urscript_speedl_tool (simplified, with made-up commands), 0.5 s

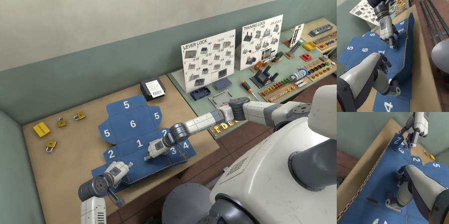R 48 936 303, 1 100 0, -93 0 -37, 28, tips 16 17 106, 16 77 107, 6 44 74, -10 40 66, -21 39 59. L -99 891 194, 3 100 4, -54 5 -84, 29, tips 17 -16 107, 16 -77 108, 6 -44 74, -10 -40 66, -21 -39 60. Base. Camera 934, 10 84 53, 99 -12 0

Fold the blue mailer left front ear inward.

right: speedl(in_tool([0.000, 0.000, 0.000, 0.00, 0.00, 0.00]), a=5)
right: rq_move(165)
right: set_thumb([0.000, 0.000, 0.000])
right: set_index([0.000, 0.001, 0.002])
right: set_middle([0.000, 0.000, 0.000])
right: set_ring([0.000, 0.000, 0.000])
right: set_little([0.000, 0.000, 0.000])
left: speedl(in_tool([0.062, -0.110, 0.029, 0.15, 0.28, 0.62]), a=5)
left: rq_move(181)
left: set_thumb([0.000, 0.000, 0.000])
left: set_index([0.000, 0.000, 0.000])
left: set_middle([0.000, 0.000, 0.000])
left: set_ring([0.000, 0.000, 0.000])
left: set_little([0.000, 0.000, 0.000])
set_base([0.000, 0.000, 0.000])
